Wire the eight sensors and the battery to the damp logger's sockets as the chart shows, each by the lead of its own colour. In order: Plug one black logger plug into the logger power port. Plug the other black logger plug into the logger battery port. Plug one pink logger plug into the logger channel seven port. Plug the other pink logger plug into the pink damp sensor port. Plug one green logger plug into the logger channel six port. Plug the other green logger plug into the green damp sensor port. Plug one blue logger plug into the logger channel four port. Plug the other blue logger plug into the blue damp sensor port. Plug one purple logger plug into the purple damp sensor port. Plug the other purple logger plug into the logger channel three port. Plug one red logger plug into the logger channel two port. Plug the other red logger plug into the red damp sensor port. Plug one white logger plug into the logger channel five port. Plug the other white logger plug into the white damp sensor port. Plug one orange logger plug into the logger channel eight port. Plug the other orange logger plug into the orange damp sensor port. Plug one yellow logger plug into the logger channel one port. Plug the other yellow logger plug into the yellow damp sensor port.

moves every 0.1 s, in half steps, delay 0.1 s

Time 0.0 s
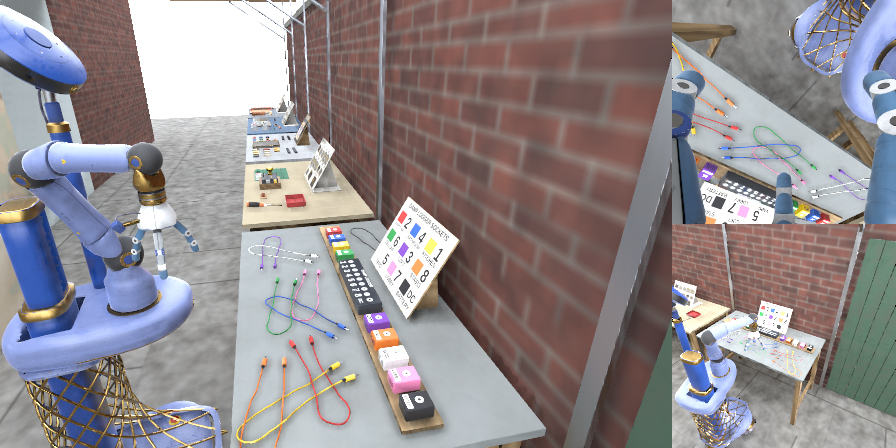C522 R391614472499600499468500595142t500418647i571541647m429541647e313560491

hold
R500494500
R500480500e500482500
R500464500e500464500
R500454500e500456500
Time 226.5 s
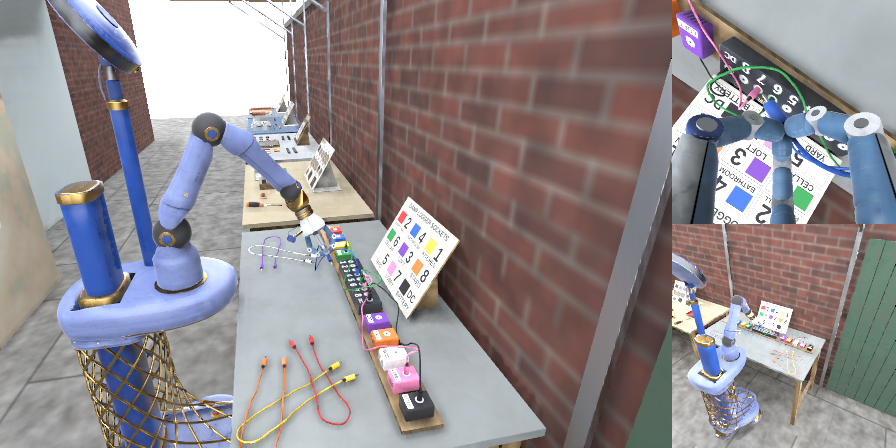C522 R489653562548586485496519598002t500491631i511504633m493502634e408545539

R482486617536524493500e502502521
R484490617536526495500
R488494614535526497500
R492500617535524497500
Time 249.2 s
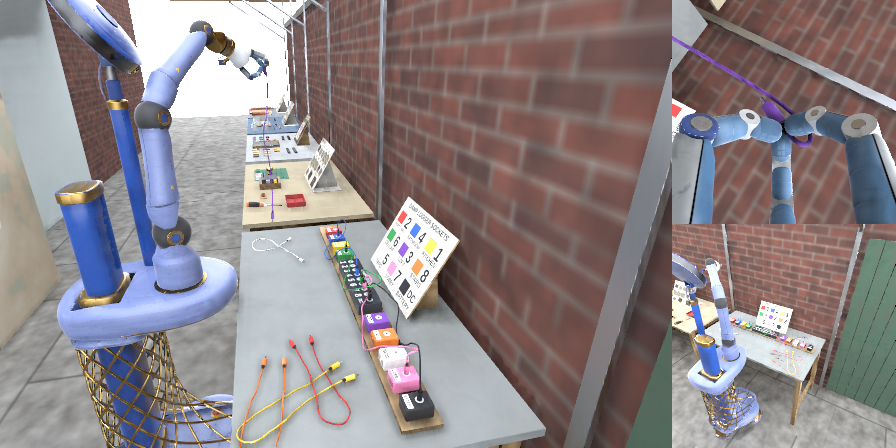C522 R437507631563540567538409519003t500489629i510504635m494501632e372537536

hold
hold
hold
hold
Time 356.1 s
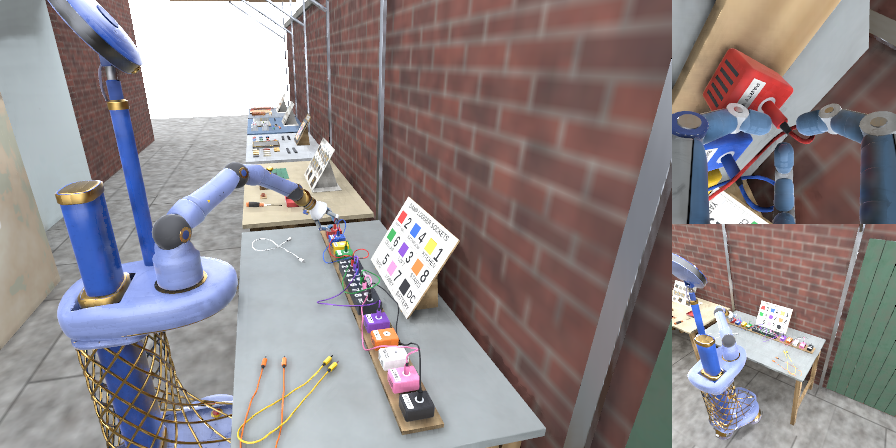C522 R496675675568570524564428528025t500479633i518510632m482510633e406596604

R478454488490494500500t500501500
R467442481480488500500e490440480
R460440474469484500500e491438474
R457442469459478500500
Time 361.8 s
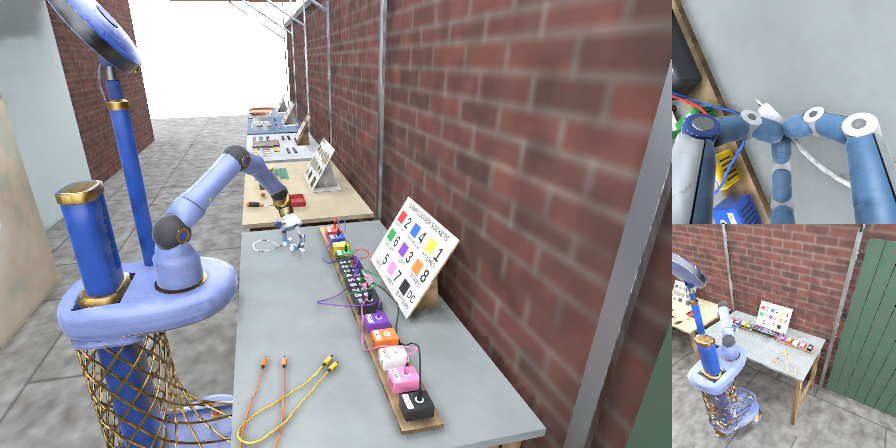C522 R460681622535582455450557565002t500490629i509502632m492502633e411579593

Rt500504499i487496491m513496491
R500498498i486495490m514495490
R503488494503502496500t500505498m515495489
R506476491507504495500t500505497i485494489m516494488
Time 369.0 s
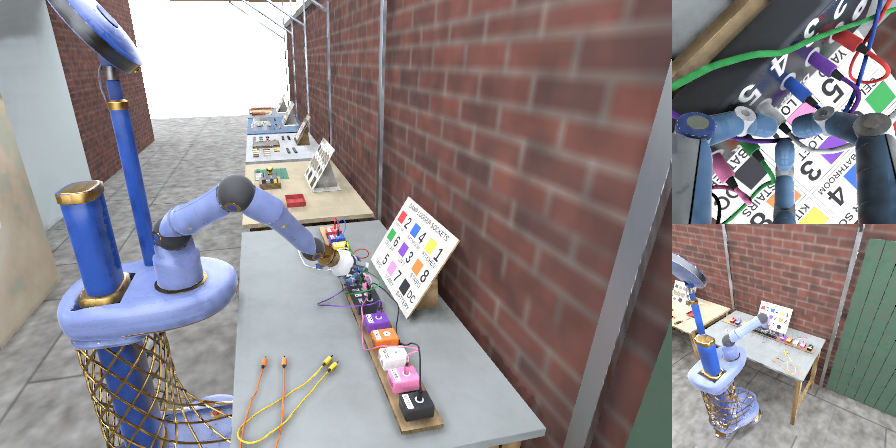C522 R517675561560562551546421541017t500485633i514508633m485509632e435579493

Rm496502500
Rt500497500m499500500
Rt500497501m501498500
R496494497t500496501
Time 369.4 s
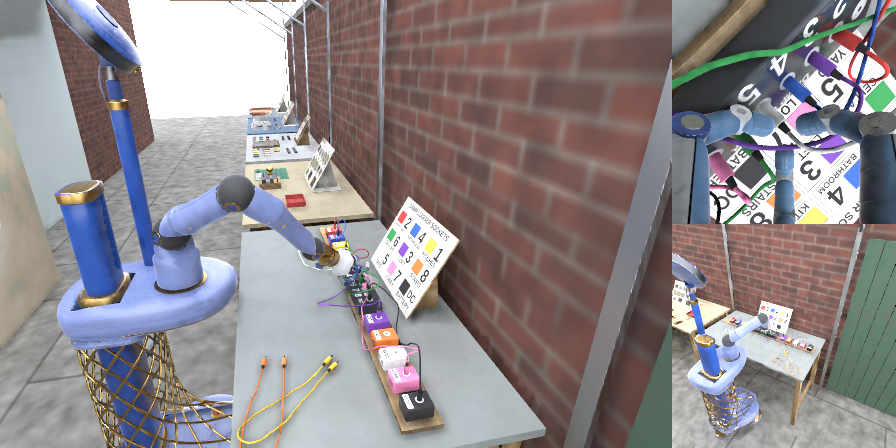C522 R517675561560562551546421541024t500482632i517510633m481512632e435578493

R493486495
R485470495502498502500t500498501
R476454499501498504500t500501500
R461438513500496508500
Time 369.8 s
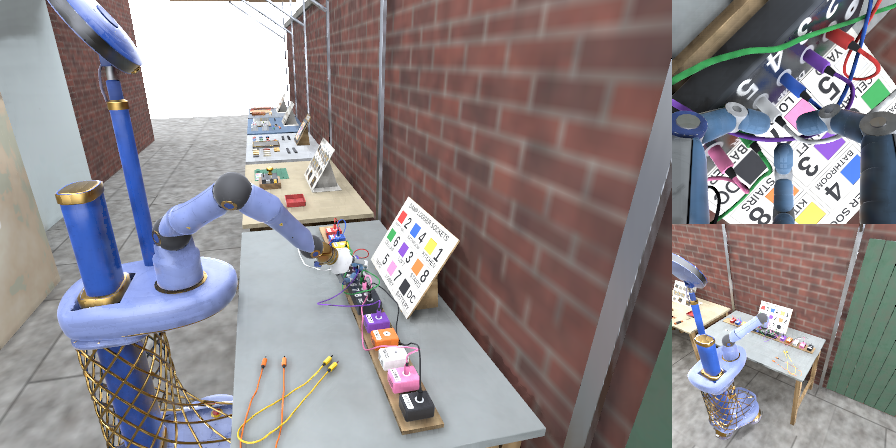C522 R514670560559562552547422541026t500478633i518510633m482510632e431574491

R447432531501492515500
R437436551502490521500
R432444568501490525500
R431456584501490527500
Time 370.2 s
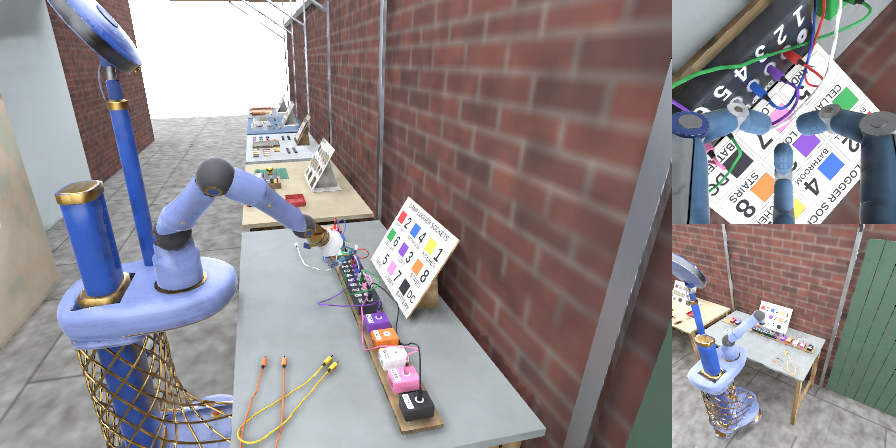C522 R502657568549568554554427543025t500479633i518510633m482510632e422563493

R428466596501488527500
R429478602501488527500
R431490605501488527500
R434500608499490526500
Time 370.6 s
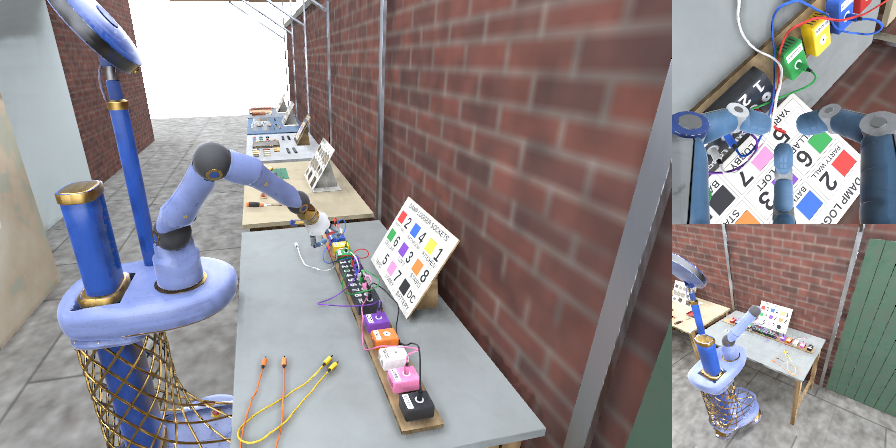C522 R488651585533575557562437547025t500479633i518510633m482510632e421559501

R439508606499492524500
R441518605500492522500
R443528605500490522500
R445538604499490524500
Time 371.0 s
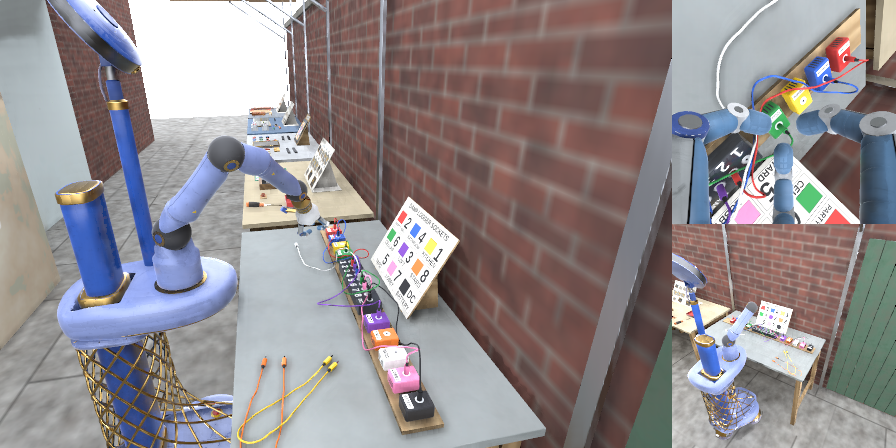C522 R473654611513581558570451552025t500479633i518510633m482510632e430560520

R449546598497492524500
R451556594498492522500
R456564589498494520500
R465568575499496516500
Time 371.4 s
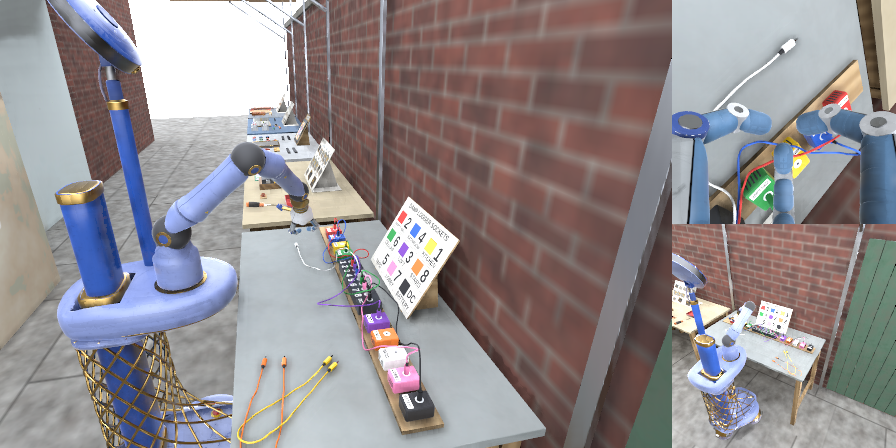C522 R461665633495582556574465557025t500479633i518510633m482510632e440570537

R469570563500496510500
R476562548501498506500
R483552533
R490534520500500500500
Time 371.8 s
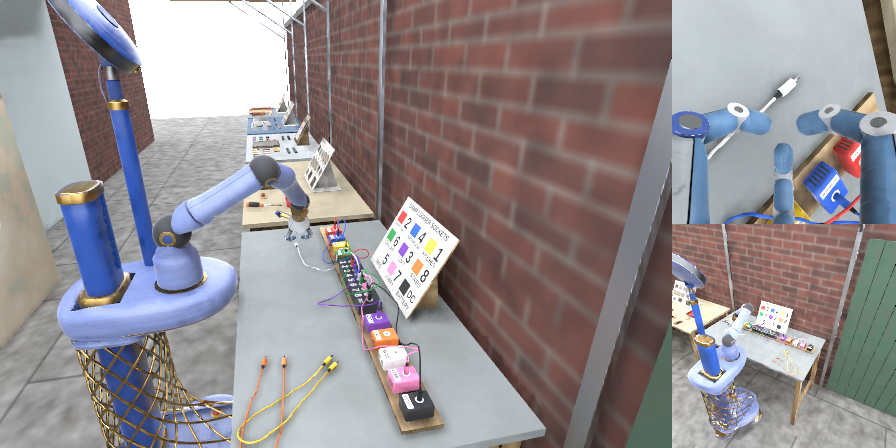C522 R455679646487582556575472559025t500479633i518510633m482510632e445581549

R496520511
R499510504
hold
hold
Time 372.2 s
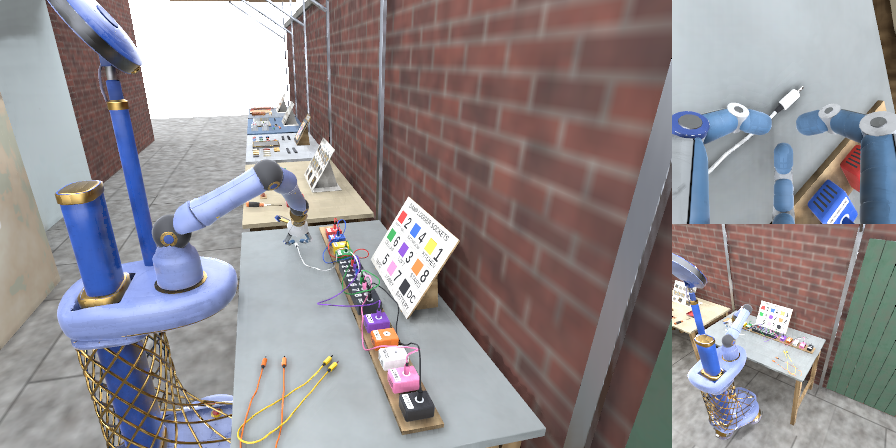C522 R454684648487582556575472560025t500479633i518510633m482510632e445583551

R500498500
hold
hold
R498510510
R496522520500498500500
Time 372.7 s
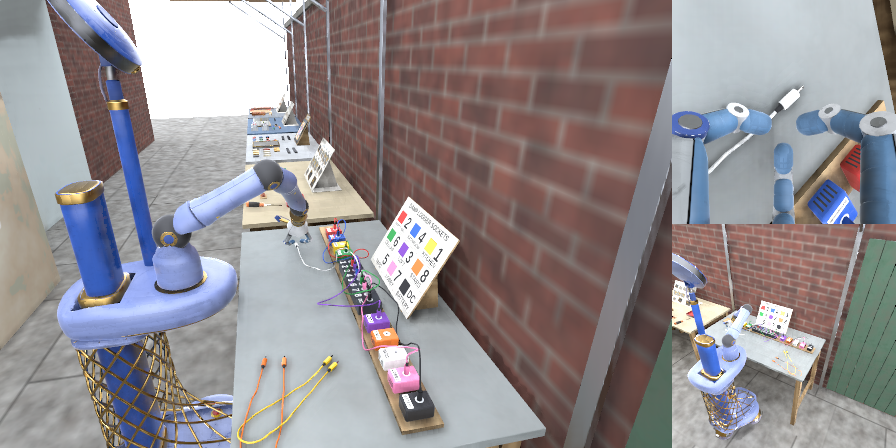C522 R454684648487582556575471559025t500479633i518510633m482510632e445583551

R495532527
R497536528502498500500
R498534522
R498530512
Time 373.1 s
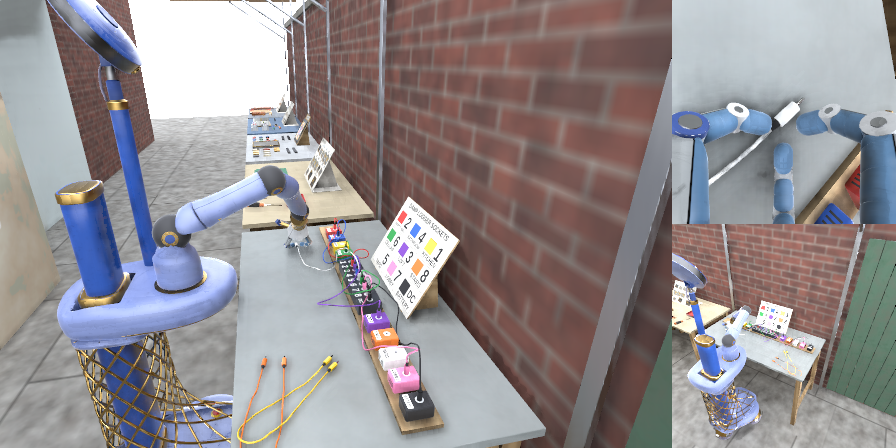C522 R453692654486582556574472561025t500479633i518510633m482510632e447591557

R499520506
R500510502t500503500i498498500m502499500
R500512500t500505500i496497500m503498501
hold
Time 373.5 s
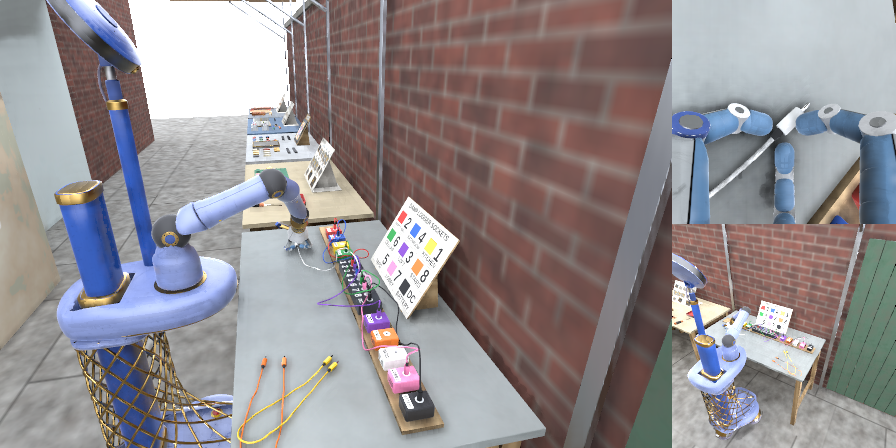C522 R452694655486582556574472561021t500482632i516509633m484511632e447592559

R502512502t500504500i496498500m503497500
Rt500503501i496498500m503496500
Rt500503501i496498500m503496500
Rt500504501i499500500m503496501
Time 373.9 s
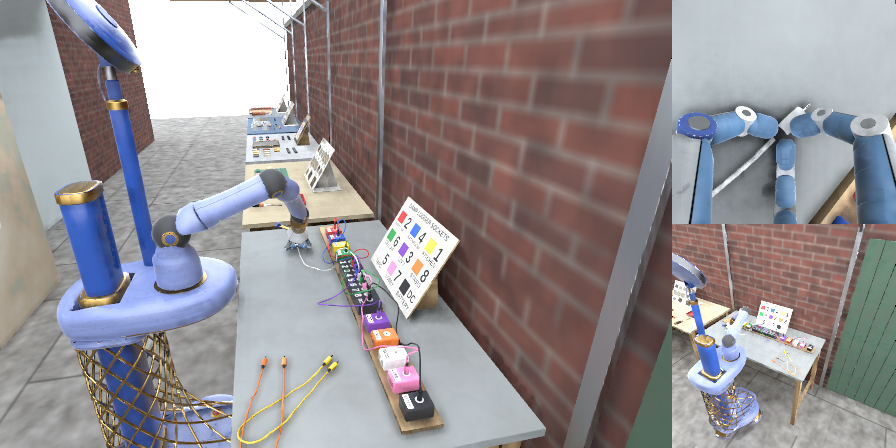C522 R453694655486582556574472561013t500486632i513507633m488509632e447592559

Rt500504500m503497500
Rt500502500m503497500
R502506502t500500499m500499500
R502500502t500503498i495497497m504496497
